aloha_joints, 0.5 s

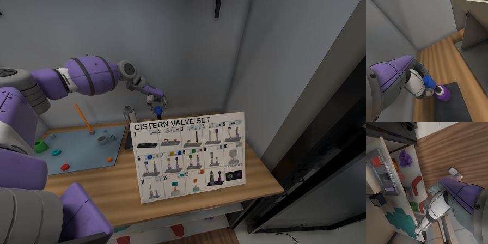R joints -22 30 -10 104 -100 42 -116, 140 -107 677, 11 99 -13, 17 -14 -97, 96, tips 15 -12 123, 21 106 124, 4 106 125, -13 107 122. L joints 138 80 -117 82 115 -55 -35, 513 455 1012, 0 0 -100, -87 49 0, 27, tips 15 -25 124, 24 -69 125, 5 -67 125, -10 -43 56. Torso joints 441. Base. Head 35 37. Camera 153 50 1338, 65 45 -61, 57 -82 0
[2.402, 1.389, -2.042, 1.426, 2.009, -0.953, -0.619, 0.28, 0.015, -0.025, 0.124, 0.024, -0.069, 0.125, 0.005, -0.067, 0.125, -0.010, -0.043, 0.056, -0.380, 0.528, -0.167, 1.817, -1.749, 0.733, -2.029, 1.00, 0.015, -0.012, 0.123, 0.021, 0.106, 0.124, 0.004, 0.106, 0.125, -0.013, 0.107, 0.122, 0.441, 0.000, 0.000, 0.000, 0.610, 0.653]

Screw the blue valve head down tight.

[2.251, 1.228, -1.941, 1.095, 2.327, -1.261, -1.279, 0.13, 0.018, -0.053, 0.115, 0.022, -0.055, 0.121, 0.005, -0.055, 0.120, -0.010, -0.043, 0.056, -0.380, 0.528, -0.167, 1.815, -1.748, 0.733, -2.031, 1.00, 0.015, -0.012, 0.123, 0.021, 0.106, 0.124, 0.004, 0.106, 0.125, -0.013, 0.107, 0.122, 0.441, 0.000, 0.000, 0.000, 0.609, 0.653]
